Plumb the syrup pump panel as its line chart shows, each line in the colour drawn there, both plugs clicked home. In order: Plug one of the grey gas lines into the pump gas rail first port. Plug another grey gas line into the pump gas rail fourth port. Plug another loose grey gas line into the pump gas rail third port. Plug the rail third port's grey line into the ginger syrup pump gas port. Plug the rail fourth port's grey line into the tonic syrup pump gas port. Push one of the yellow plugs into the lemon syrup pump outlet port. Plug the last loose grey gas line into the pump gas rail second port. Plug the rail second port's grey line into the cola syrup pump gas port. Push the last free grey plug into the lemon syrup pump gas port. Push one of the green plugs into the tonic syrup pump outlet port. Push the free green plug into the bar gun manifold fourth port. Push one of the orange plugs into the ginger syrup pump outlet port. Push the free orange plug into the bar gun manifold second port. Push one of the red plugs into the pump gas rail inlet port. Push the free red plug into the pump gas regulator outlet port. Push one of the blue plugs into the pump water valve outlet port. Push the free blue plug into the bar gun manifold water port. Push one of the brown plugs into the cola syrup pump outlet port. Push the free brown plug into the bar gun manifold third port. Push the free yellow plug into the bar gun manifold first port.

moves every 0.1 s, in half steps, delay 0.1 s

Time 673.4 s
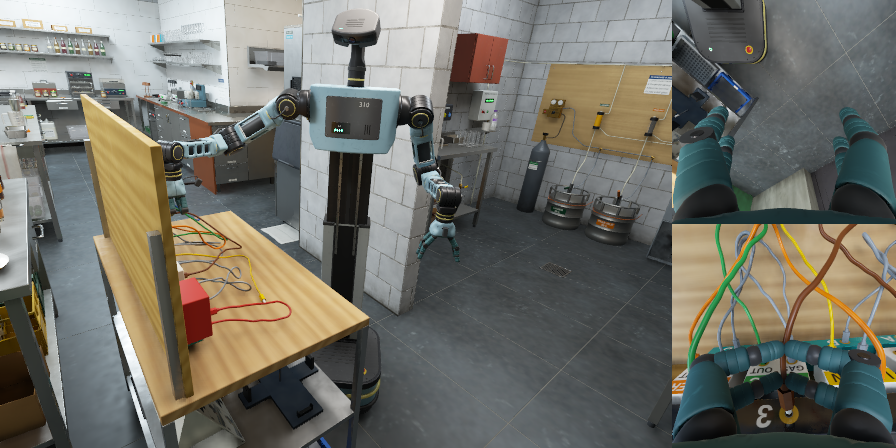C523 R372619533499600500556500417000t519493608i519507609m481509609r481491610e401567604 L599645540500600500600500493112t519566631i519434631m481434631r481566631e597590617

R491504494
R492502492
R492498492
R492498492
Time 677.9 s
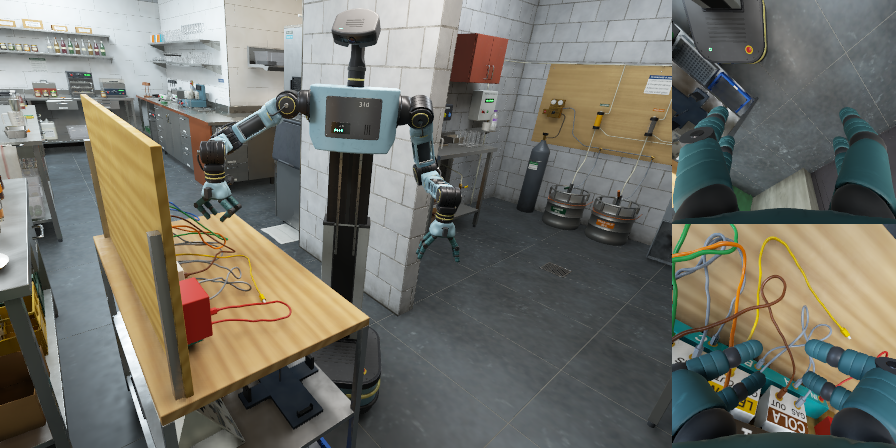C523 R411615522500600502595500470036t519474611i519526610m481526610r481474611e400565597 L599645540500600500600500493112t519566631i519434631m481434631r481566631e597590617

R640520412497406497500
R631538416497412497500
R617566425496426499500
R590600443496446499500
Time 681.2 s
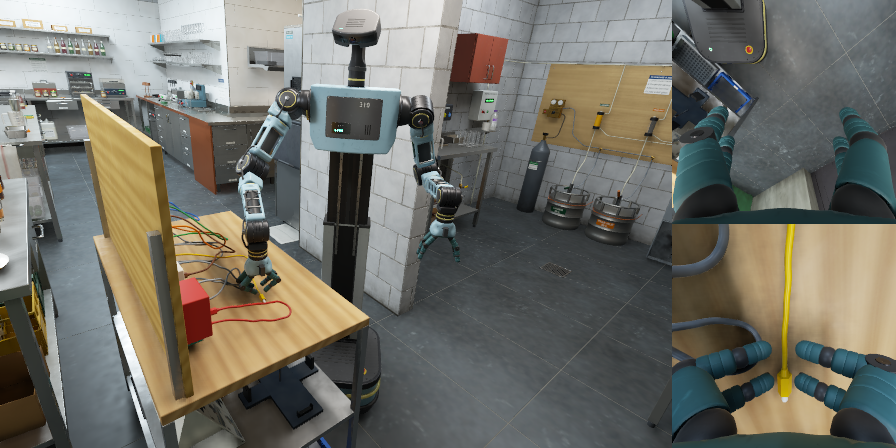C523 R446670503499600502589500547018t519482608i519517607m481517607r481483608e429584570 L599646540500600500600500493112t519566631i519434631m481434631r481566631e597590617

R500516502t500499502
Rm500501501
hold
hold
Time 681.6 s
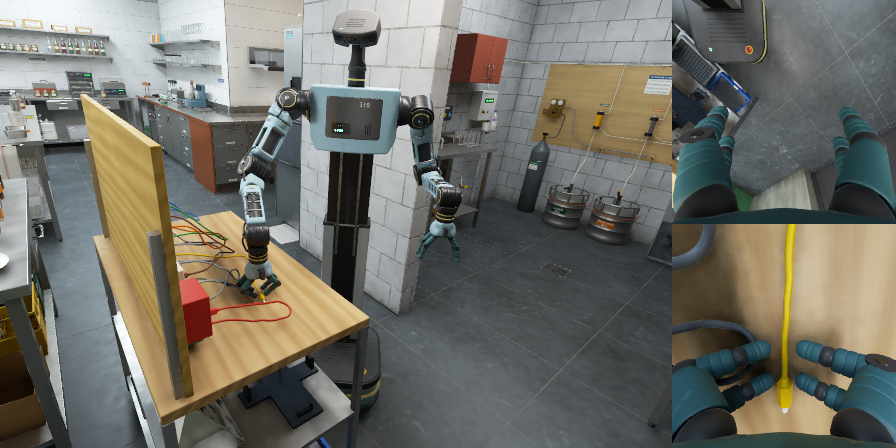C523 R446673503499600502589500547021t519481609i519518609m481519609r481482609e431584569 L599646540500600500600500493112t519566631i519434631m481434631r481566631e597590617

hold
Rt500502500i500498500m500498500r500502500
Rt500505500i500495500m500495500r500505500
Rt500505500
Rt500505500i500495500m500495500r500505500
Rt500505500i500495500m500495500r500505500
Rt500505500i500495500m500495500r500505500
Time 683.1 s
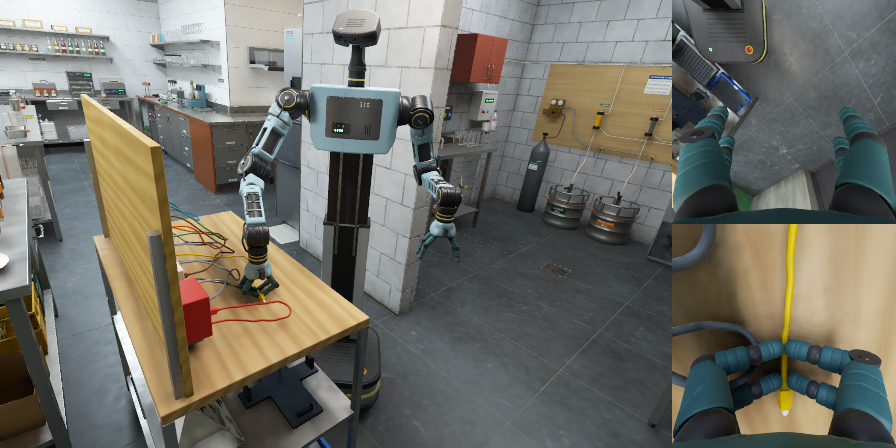C523 R446673503499600502589500546000t519493610i519508610m481510609r481491609e431585569 L599646540500600500600500493112t519566631i519434631m481434631r481566631e597591617

Ri500479479m500479479r500521479
hold
R500502502
hold
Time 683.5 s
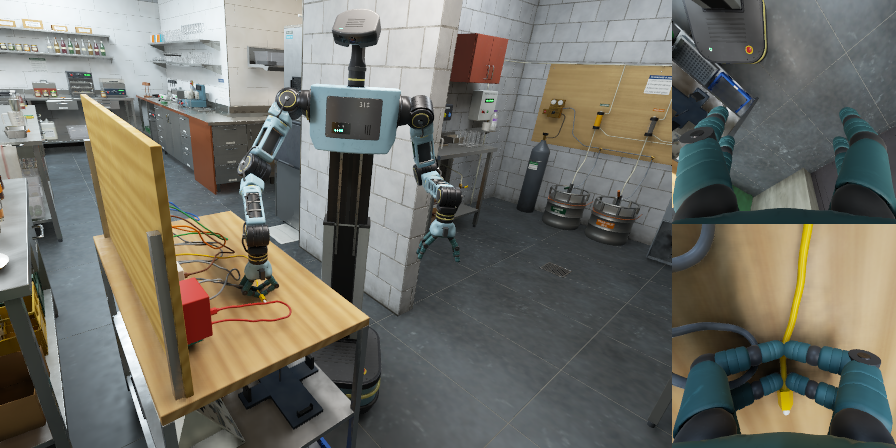C523 R446673503499600502589500546000t519493609i519507608m481509609r481492608e431585569 L599645540500600500600500493112t519566631i519434631m481434631r481566631e597590617

hold
R500480502
R498456501
R494414501
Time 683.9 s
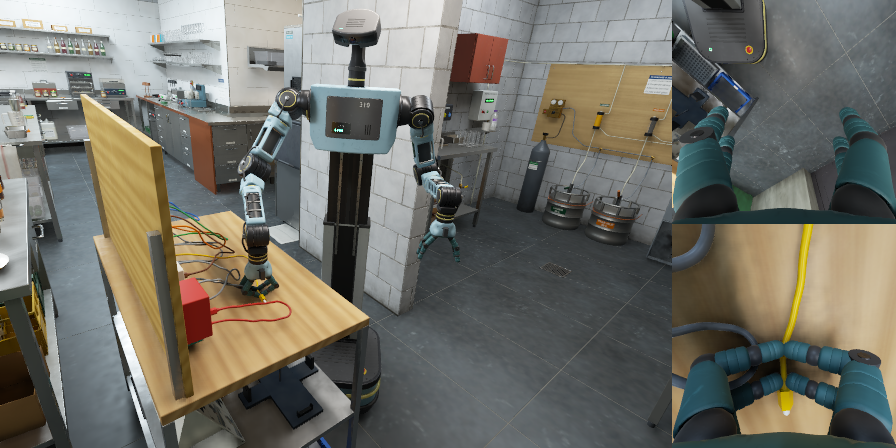C523 R446673503499600502589500546000t519493609i519507608m481509609r481492608e431584570 L599646540500600500600500493112t519566631i519434631m481434631r481566631e597591617

R492378500498500500500
R490352500
R490344500
R488342499500500498500
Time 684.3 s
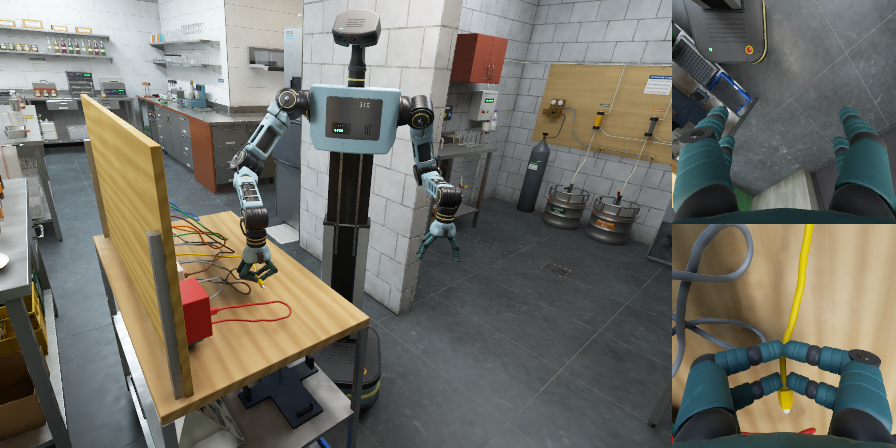C523 R445655503499600500589501546000t519494609i519507608m481509609r481492608e422581573 L599646540500600500600500493112t519566631i519434631m481434631r481566631e597590617

R486344499500506498500
R473352500500524498500
R459368500502548499500e476474498
R446400503502570500500
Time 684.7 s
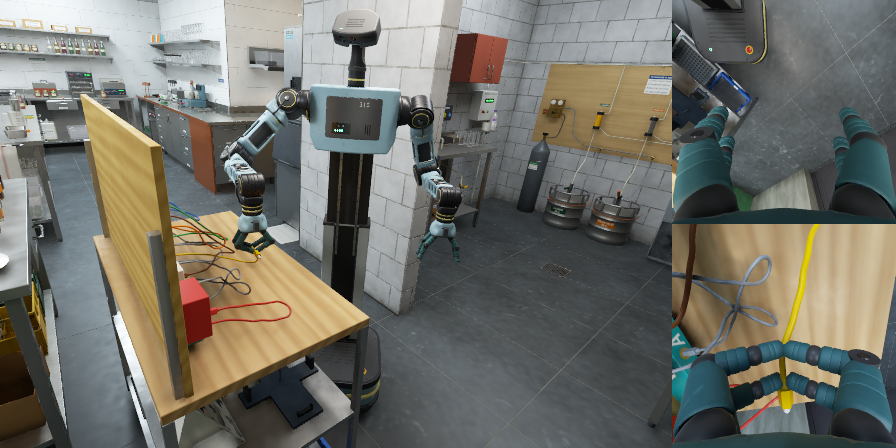C523 R442630502500600499590501543000t519494608i519507608m481509609r481492608e414575574 L599646540500600500600500493112t519566631i519434631m481434631r481566631e597591617

R440432502502582500500
R437458503502590500500
R436472503500592500500
R435482505500592500500
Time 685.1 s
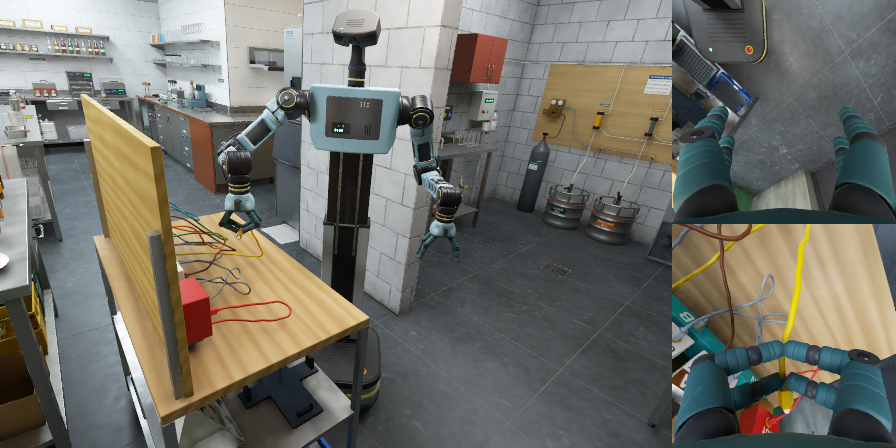C523 R433616502500600500600500502000t519494609i519507609m481509609r481492608e412573575 L599645540500600500600500493112t519566631i519434631m481434631r481566631e597590617

R435490505500592500500
R434498502500592500500
R431506498500590500500
R426512484500574502500i500479478
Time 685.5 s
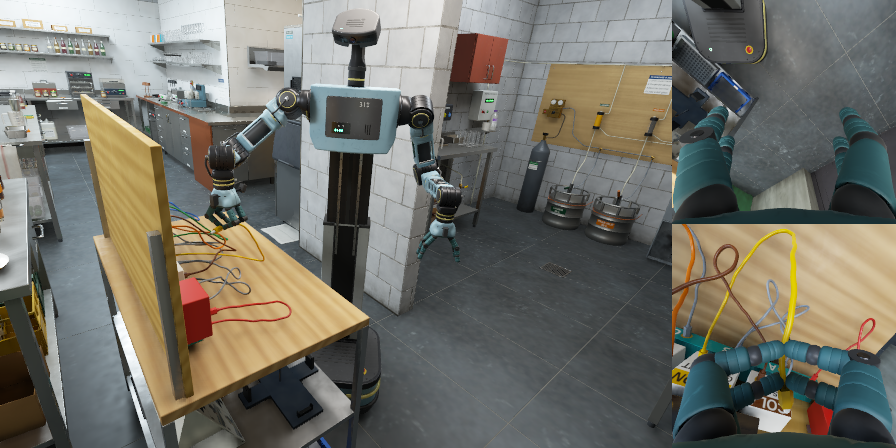C523 R422614503500600500587500450000t519494608i519507609m481509609r481492608e411573577 L599645540500600500600500493112t519566631i519434631m481434631r481566631e597590617

R424518473500554502500
R434518466500530502500
R446518466
R465512475500504502500
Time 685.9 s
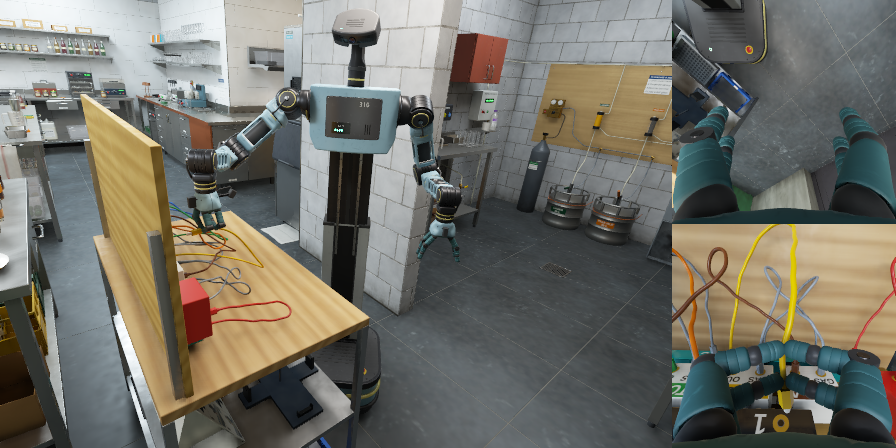C523 R410617499500600500564500423000t519494608i519507609m481509609r481492608e411572575 L599645540500600500600500493112t519566631i519434631m481434631r481566631e597590617

R478508482
R490502491
hold
hold
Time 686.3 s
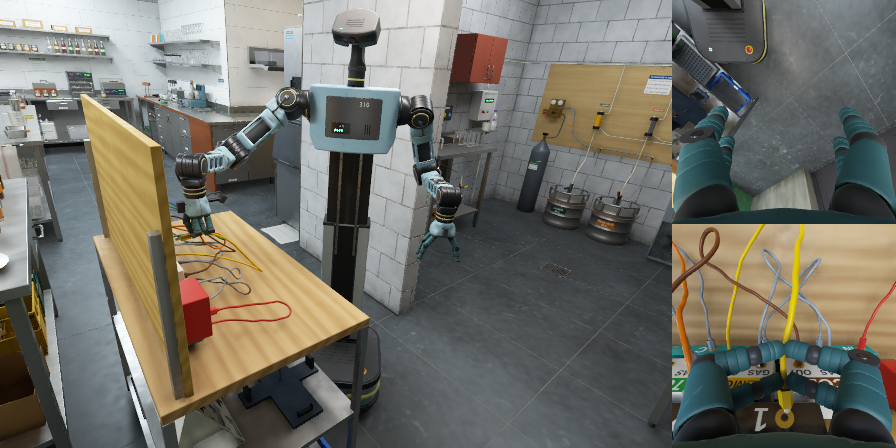C523 R405619495500600501562500422000t519494608i519507609m481509609r481492608e412571571 L599645540500600500600500493112t519566631i519434631m481434631r481566631e597590617

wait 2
R500498502
R496498499500504500500
R493498496500508498500
R489496493
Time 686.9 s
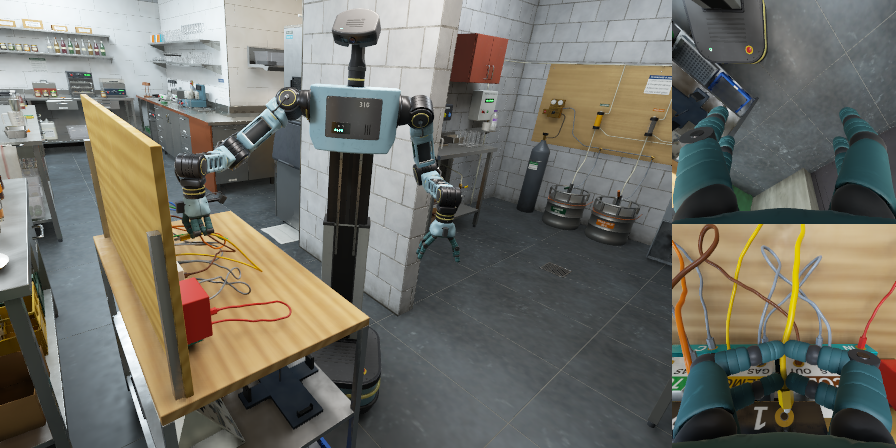C523 R404619495500600500562500422000t519494608i519507609m481509609r481492608e412571571 L599645540500600500600500493112t519566631i519434631m481434631r481566631e597590617

R489498493
R489500493500502500500
R491502494
R491504494
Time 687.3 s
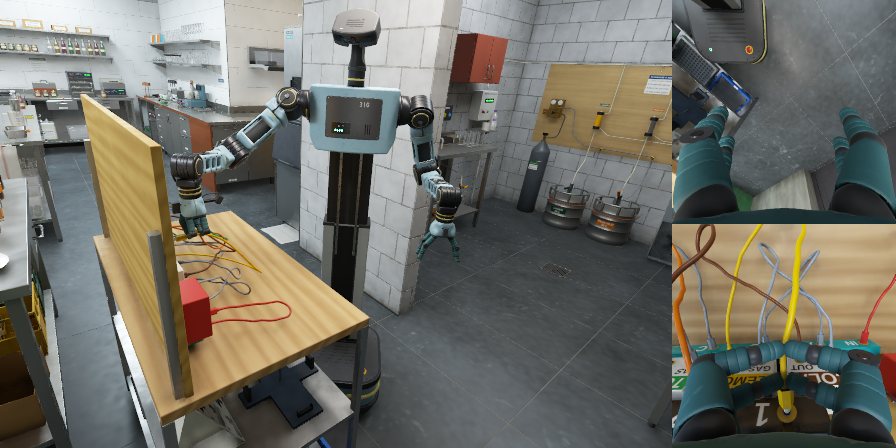C523 R402619493501600501559500420000t519494608i519507609m481509609r481492608e413570569 L599645540500600500600500493112t519566631i519434631m481434631r481566631e597590617

R491502494
R492500492
R490498491
R488498491
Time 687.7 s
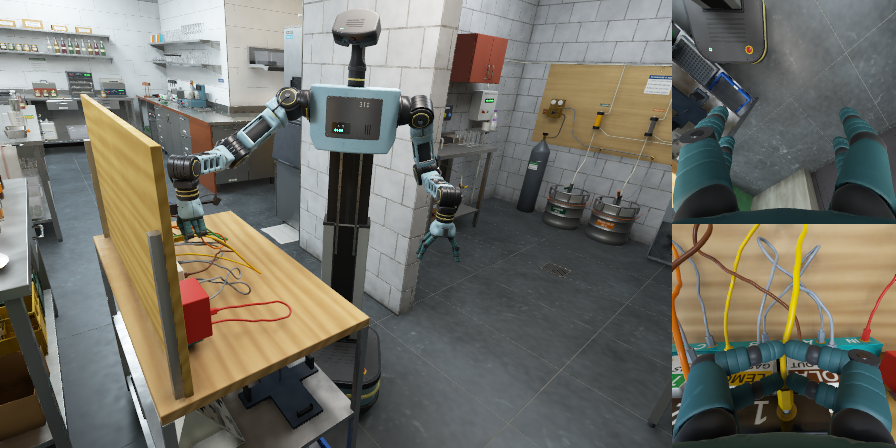C523 R401620492501600501559500419000t519494608i519507609m481509609r481492608e413569567 L599645540500600500600500493112t519566631i519434631m481434631r481566631e597590617

R484500490
R484500490
R482498489
R480498487
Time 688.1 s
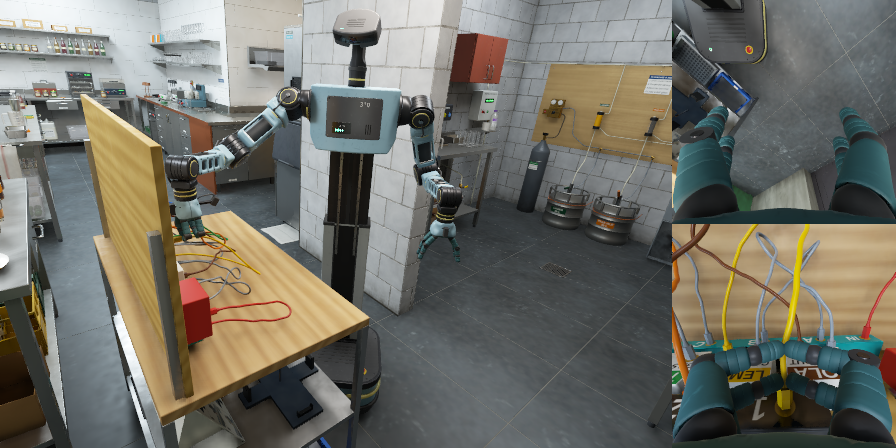C523 R400620491500600501559500419000t519494608i519507609m481509609r481492608e414568565 L599646540500600500600500493112t519566631i519434631m481434631r481566631e597590617

R477500484
R475502484
R475504484500500500500
R474500481
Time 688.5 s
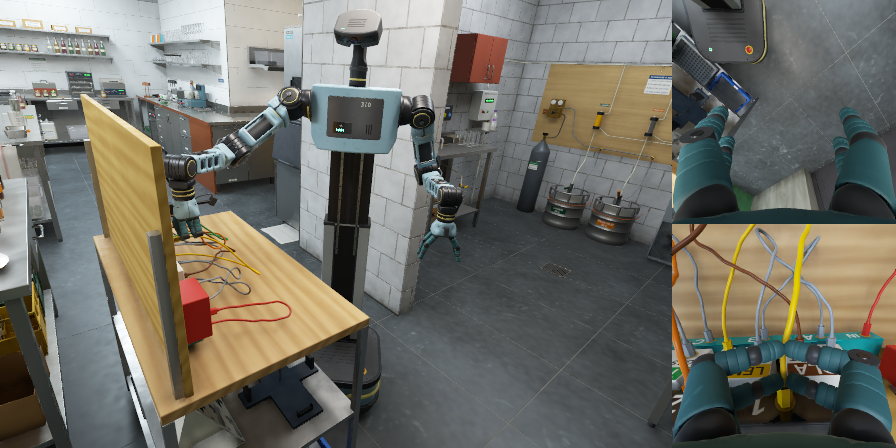C523 R399619490500600501559500419000t519494608i519507609m481509609r481492608e414567564 L600646541500600500600500493112t519566631i519434631m481434631r481566631e597590617

R470500478
R467502476
R491508494
hold
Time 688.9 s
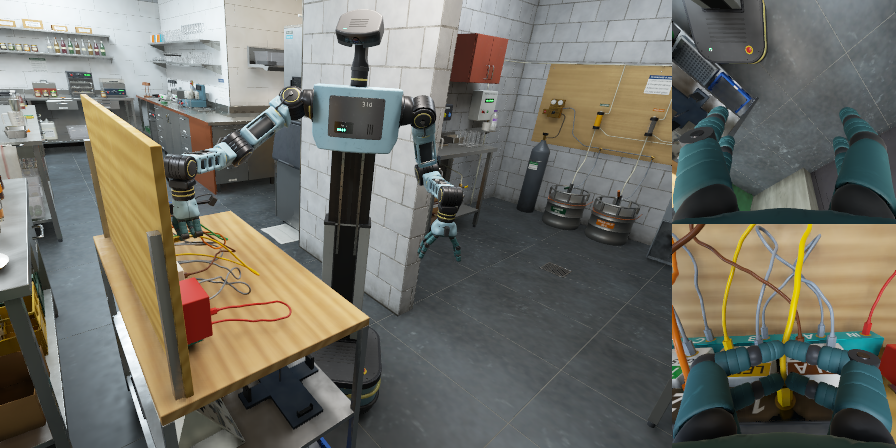C523 R399619490499600500559501420000t519494608i519507609m481509609r481492608e415567562 L600646542500600500600500494112t519566631i519434631m481434631r481566631e597590617

Rt500514487i500480478r500520480
hold
Ri500479477r500521479
hold
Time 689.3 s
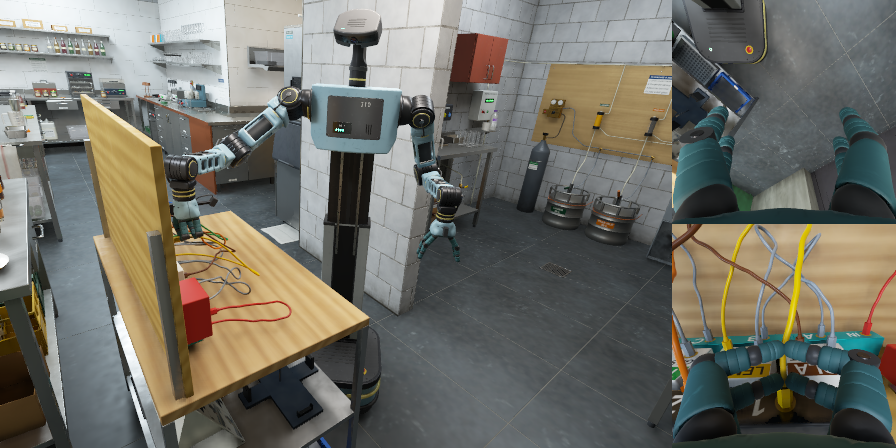C523 R399620490499600499559500419000t519494609i519507609m481509609r481492608e414568564 L599645541500600500600500493112t519566631i519434631m481434631r481566631e596590616

R493504494
R500504500
R501504502
R501504502
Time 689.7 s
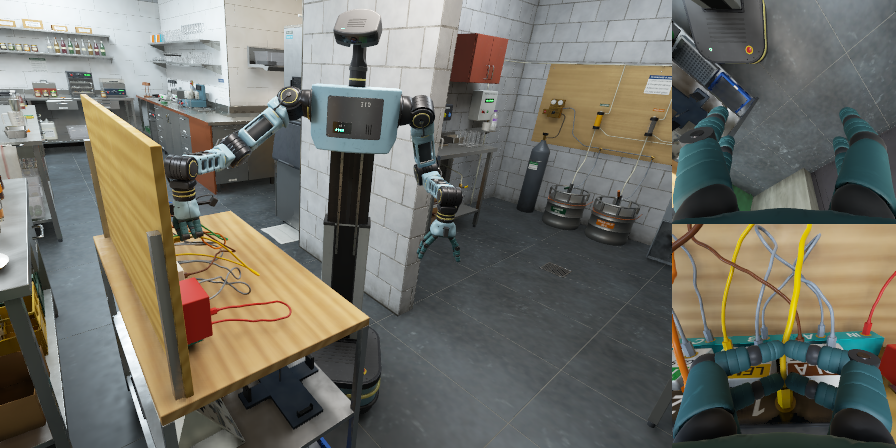C523 R399620490499600500559500419000t519494609i519507609m481509609r481492608e414568565 L600646541500600500600500493112t519566631i519434631m481434631r481566631e597590617

R501504502
hold
hold
hold
R500500502500500500500
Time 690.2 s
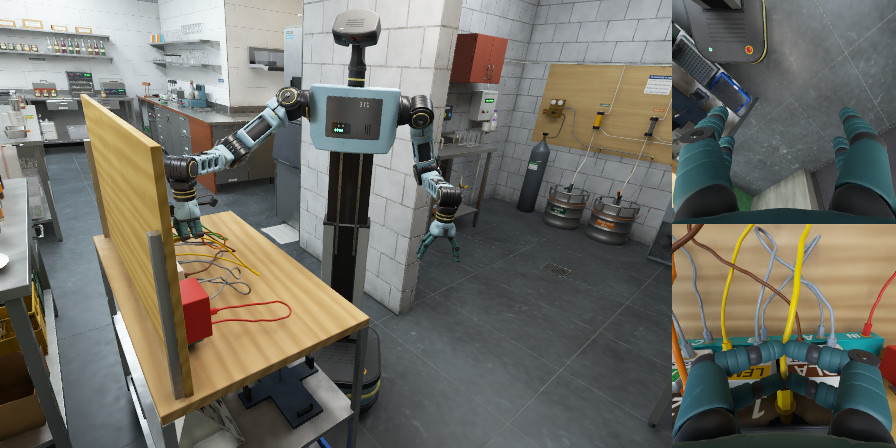C523 R399620490500600500559500419000t519494609i519507609m481509609r481492608e414568565 L599645540500600500600500493112t519566631i519434631m481434631r481566631e597590616

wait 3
Rt500513488i500481479m500481480r500519481
Rt500503495i500491490m500491491r500509492
R502502500502498499500t500487502i500510501m500509501r500490502
Rt500482504i500520503m500518503r500481504
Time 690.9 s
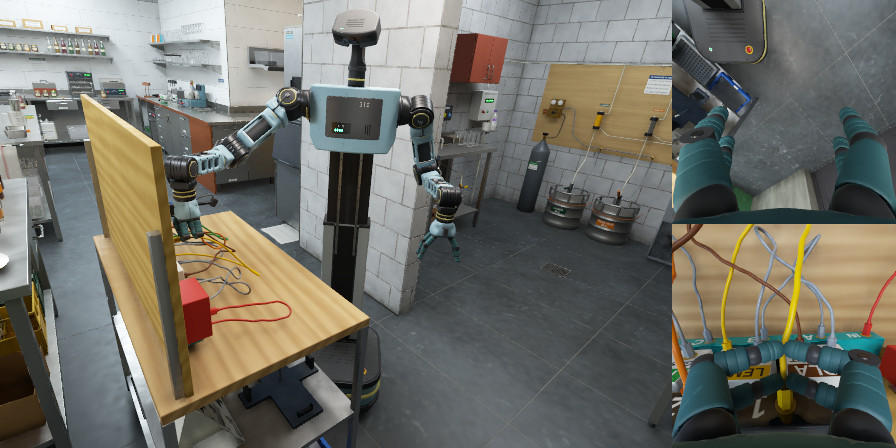C523 R399620490499600500559500419000t519493608i519507609m481510609r481492608e414569566 L599645540500600500600500493112t519566631i519434631m481434631r481566631e597590617

Rt500479505i500523504m500520504r500478505
Rt500488502i500515503m500514503r500484503
Rt500495500i500506501m500506501r500494501
Rm500501500
